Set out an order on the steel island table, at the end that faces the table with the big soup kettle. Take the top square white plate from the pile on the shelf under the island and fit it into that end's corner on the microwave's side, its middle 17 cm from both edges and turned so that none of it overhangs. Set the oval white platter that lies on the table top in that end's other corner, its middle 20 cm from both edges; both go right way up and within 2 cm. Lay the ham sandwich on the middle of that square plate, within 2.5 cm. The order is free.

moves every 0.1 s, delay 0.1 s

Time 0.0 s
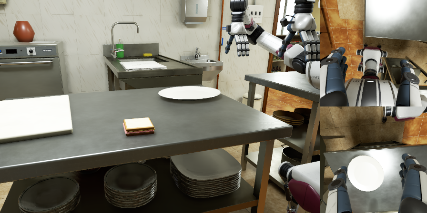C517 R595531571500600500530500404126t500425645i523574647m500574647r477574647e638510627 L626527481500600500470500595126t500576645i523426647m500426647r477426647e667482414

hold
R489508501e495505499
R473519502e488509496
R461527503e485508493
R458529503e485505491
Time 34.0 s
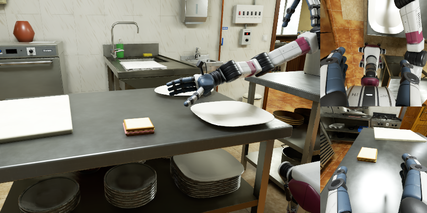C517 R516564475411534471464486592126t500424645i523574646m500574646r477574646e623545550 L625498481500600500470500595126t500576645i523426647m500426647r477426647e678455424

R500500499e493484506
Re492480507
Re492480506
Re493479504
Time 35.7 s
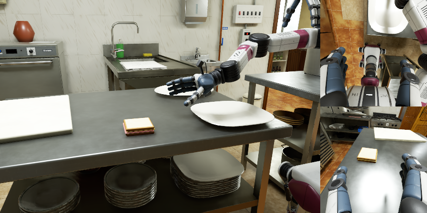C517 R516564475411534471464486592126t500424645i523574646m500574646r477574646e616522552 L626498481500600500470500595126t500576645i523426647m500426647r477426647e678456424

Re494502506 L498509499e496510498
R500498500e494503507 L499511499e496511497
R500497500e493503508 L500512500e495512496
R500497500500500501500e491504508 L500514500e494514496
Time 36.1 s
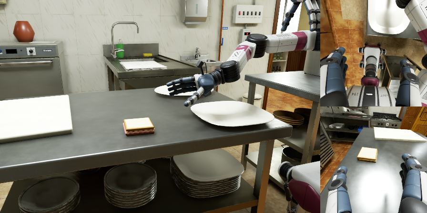C517 R516564475411534471464486592126t500424645i523574646m500574646r477574646e614523554 L625502481500600500470500595126t500576645i523426647m500426647r477426647e677460422

Re490505509 L499516500500500499500e493517495
R499499500e489506510 L498518499e492518495
Re488507511 L499519500e491519494
R500497500e487508511 L500520500e490520493
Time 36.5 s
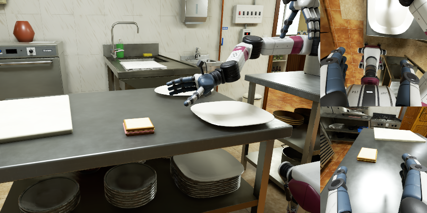C517 R516563475411534471464486592126t500424645i523574646m500574646r477574646e610525557 L625509481501600500470500595126t500576645i523426647m500426647r477426647e674467420

Re487508511 L499521500e489521492
Re486509511 L499522500501500499500e488522492
Re486511511 L500522500e487523492
Re486511510 L500522500e487523492
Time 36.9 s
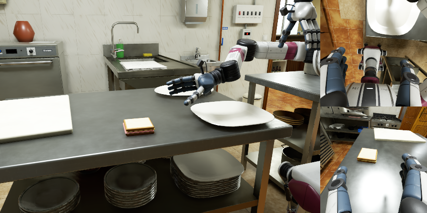C517 R516563475411534471464486592126t500424645i523574646m500574646r477574646e604529562 L624519481501600500470500595126t500576645i523426647m500426647r477426647e669476417

R500498500e486511509 L500522500e487522492
Re486512509 L500523500e487522492
Re486513508 L500522500e486523493
Re486514507 L500522500e486523493
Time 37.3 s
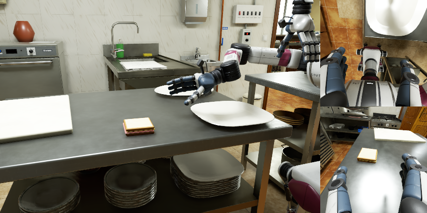C517 R516563475411534471464485592126t500424645i523574646m500574646r477574646e598534566 L624529481501600501470500595126t500576645i523426647m500426647r477426647e664486413

R500500500e487514506 L501521500e486523494
R500500500e487514505 L501519500e487521494
Re488514504 L501518500e488521495
R499501500e488515504 L501517500500500500500e488520496
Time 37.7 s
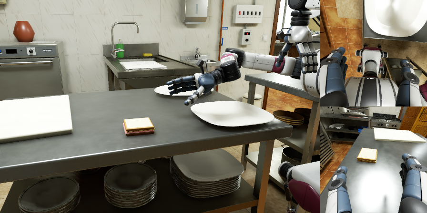C517 R516563475411534471464486592126t500424645i523574646m500574646r477574646e592540568 L624538481501600501470500595126t500576645i523426647m500426647r477426647e658495410

Re489514503 L501516500e489518497
Re491512502 L501514501e491516497
R500500500500500500500e493509502 L501513501e492514498
Re494508501 L501512501e491514498
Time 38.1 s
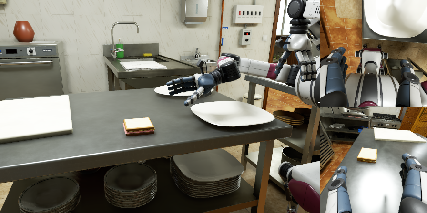C517 R516563475410534471464485592126t500424645i523574646m500574646r477574646e588546570 L625545481501600501470500595126t500576645i523426647m500426647r477426647e653503408

L501510500500500500500e491513498
R499502500 L501507500e491512498
L501505500499500501500e492510499
L501504500e494507500
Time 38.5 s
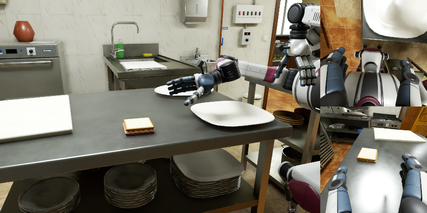C517 R516563475411534471464485592126t500424645i523574646m500574646r477574646e586548570 L625548481501600501470500595126t500576645i523426647m500426647r477426647e650508407

hold
hold
hold
hold
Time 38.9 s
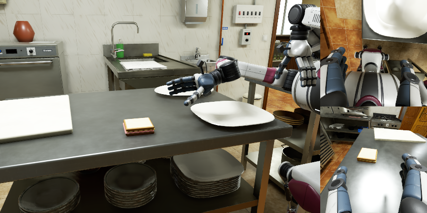C517 R516563475410534471464486592126t500424645i523574646m500574646r477574646e585549570 L626549481500600500470500595126t500576645i523426647m500426647r477426647e649510407

hold
R482504489
R465505478
R457507473
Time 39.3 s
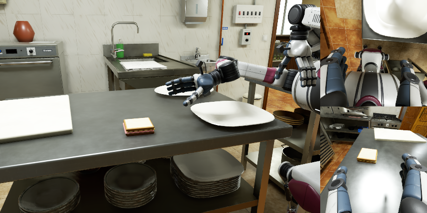C517 R515563475411534471464486592126t500424645i523574646m500574646r477574646e585549568 L626549481500600500470500595126t500576645i523426647m500426647r477426647e649510407

R457507475
R458508476e498512457
R460511477
R464517482
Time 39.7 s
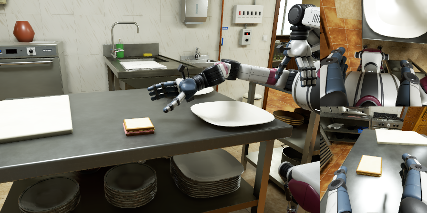C517 R497566464411534471464486592126t500424645i523574646m500574646r477574646e584552550 L626549481500600500470500595126t500576645i523426647m500426647r477426647e648510407

R472519489
R485514495
hold
hold
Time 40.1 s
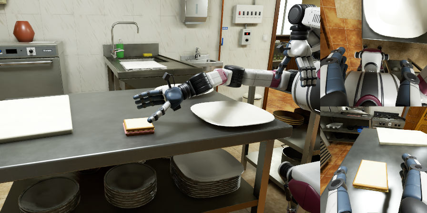C517 R484573457411534471464486592126t500424645i523574646m500574646r477574646e585557537 L626549481500600500470500595126t500576645i523426647m500426647r477426647e648510407

hold
R495514497500504499500
R491527495500508498500t500504500i500495500m500495500r500495500
R492529494501507499500t500512500i500487500m500488500r500487500
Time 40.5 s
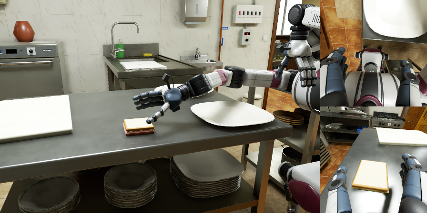C517 R483575457410534472466486593126t500424645i523574646m500574646r477574646e585558534 L626549481500600500470500595126t500576645i523426647m500426647r477426647e648510407

R494521497t500512500i500488500m500488500r500488500
R496511499500501500500t500510500i500489500m500489500r500489500
R498504500t500507500i500488500m500489500r500489500
Rt500506500i500488500m500489500r500488500
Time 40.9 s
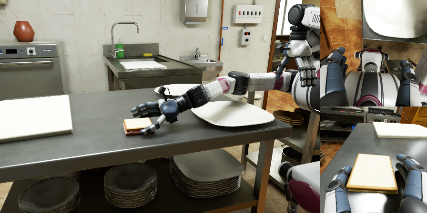C517 R480584456409535478472486595107t500436645i523560647m500561647r477561647e588563526 L626549481500600500470500595126t500576645i523426647m500426647r477426647e648510407

R501500501t500506499i500490500m500495500r500490500
R500500500t500498500i500495500m500503500r500500499
Rt500499500i500501500m500499500r500500501
Rt500503501i500501500m500496500r500498500
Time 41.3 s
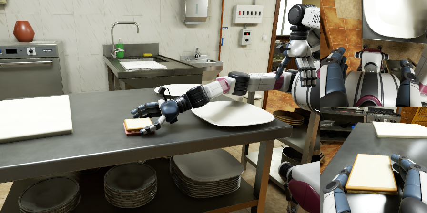C517 R480584455409535479472486595098t500439645i523548647m500555647r477552646e588563526 L626549481500600500470500595126t500576645i523426647m500426647r477426647e648510407

R501501500t500509501i500496500m500492500r500493500
Rr500493500
Rt500508500i500495500m500492500r500493500
Rr500493500
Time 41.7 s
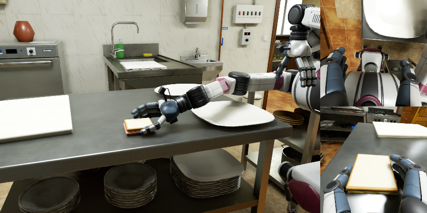C517 R480584455409535479472486595096t500440645i523546647m500554646r477551647e588563526 L626549481500600500470500595126t500576645i523426647m500426647r477426647e648510407

Rr500493500
R501497501t500506501
R506482503
R512467505
R524464510500496500500
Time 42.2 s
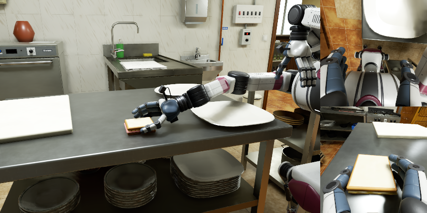C517 R481582456409536479472485595091t500442645i523544647m500551646r477549646e587561528 L625550481500600500470500595126t500576645i523426647m500426647r477426647e648511407

R536473514500491500500t500509500i500496500m500492500r500491500e490484560
R543486519500486500500
R548494521500484499500
R550498522500483499500
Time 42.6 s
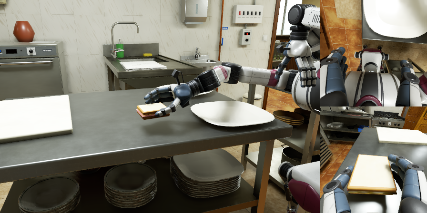C517 R495570461412535468461485591088t500444645i523541647m500549646r477548647e583554550 L625549481500600500470500595126t500576645i523426647m500426647r477426647e648510407

R550498521500483500500
R550499521500483499500e511501557
R551499520500483499500e514502553
R550498521500482500500e517501550
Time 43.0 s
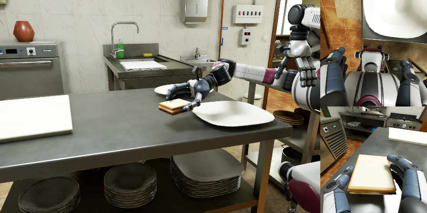C517 R517569470422535448441485579085t500445645i523540647m500548646r477547647e586553576 L625549481500600500470500595126t500576645i523426647m500426647r477426647e648510407

R550498521500482500500e519500546
R550499520500483499500t500505501m500496501r500494500
R550499520500483499500t500504501i500501500r500495500
R550497520500482499500m500497500r500496500
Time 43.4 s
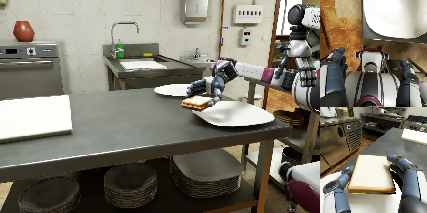C517 R538569479437535431423485562084t500445645i523540647m500547646r477546647e593553597 L625550481500600500470500595126t500576645i523426647m500426647r477426647e648510407

R550498520500482499500t500503501m500498500r500497500
R550498520500483500500t500502500i500502500m500499500
R548501519500484500500t500501500e528505532
R537511515500487500500r500498500
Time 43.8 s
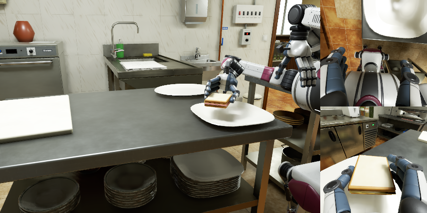C517 R560568488456535418410485542085t500445645i523541647m500547647r477546647e605552613 L625549481500600500470500595126t500576645i523426647m500426647r477426647e648510407

R524522510500490499500t500501500
R512527504t500501500i500501500
R504526501m500500499
R501520499m500499500
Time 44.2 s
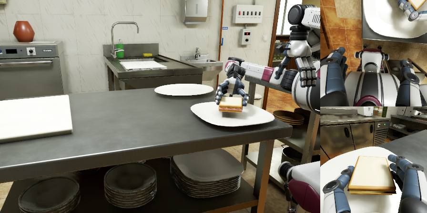C517 R572575493468536412405486529085t500444645i523542647m500547647r477546647e612557620 L625550481500600500470500595126t500576645i523426647m500426647r477426647e648510407

R500514500
R500508500
hold
Rt500503501
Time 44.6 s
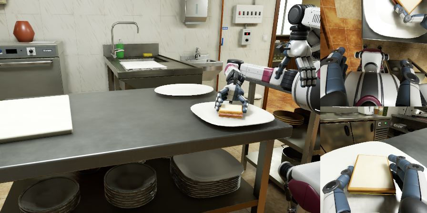C517 R572581493468535412405485529086t500443645i523542647m500547647r477547647e611559621 L626549481500600500470500595126t500576645i523426647m500426647r477426647e648510407

Rt500504501i500499500m500498500r500495500
Rr500495500
R499501500t500502500m500499500r500498500
R499500500t500499500i500501500m500501500r500499500
Rt500498500i500503500m500502500r500501500
R499498500t500497500i500505500m500504500r500502500
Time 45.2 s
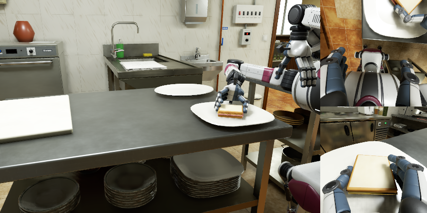C517 R572581493468535412405485529088t500442645i523542647m500547647r477550647e611559621 L626549481500600500470500595126t500576645i523426647m500426647r477426647e648510407

R499490500t500497500i500506500m500505500r500503500
R500479501t500491499i500517500m500515500r500511500
R503470505t500487500i500521500m500519500r500519500
R504464512t500491500m500515500r500514500
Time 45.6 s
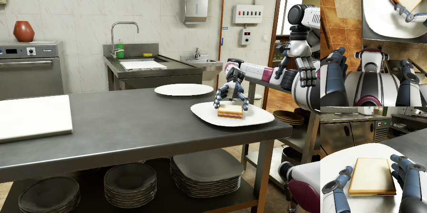C517 R572577493468536412405486529099t500437645i523550647m500554647r477555647e612557621 L625549481500600500470500595126t500576645i523426647m500426647r477426647e648510407

R506459518t500494500i500510499
R507459521t500499500e515502511
R505473514t500501500
hold
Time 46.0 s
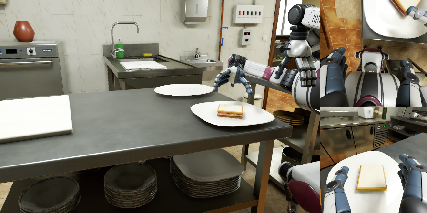C517 R574563498468536412405486529123t500428645i523567647m500569647r477569647e618555625 L626549481500600500470500595126t500576645i523426647m500426647r477426647e648510407

Ri500501500
hold
hold
hold
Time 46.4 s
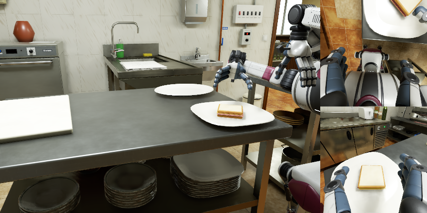C517 R575558501468536412405486529122t500429644i523569646m500569647r477569647e618555625 L626549481500600500470500595126t500576645i523426647m500426647r477426647e648510407

hold
hold
hold
hold
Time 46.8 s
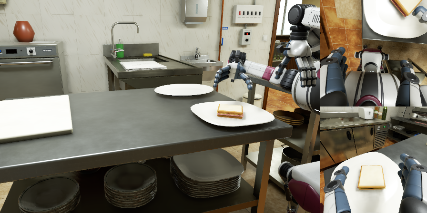C517 R575558501468536412405486529122t500429644i523569646m500569647r477569647e618555625 L626549481500600500470500595126t500576645i523426647m500426647r477426647e648510407

hold
hold
hold
hold
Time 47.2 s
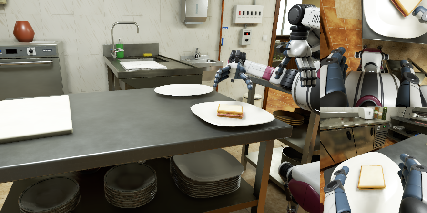C517 R575558501468536412405486529122t500429644i523569646m500569647r477569647e618555625 L626549481500600500470500595126t500576645i523426647m500426647r477426647e648510407

done
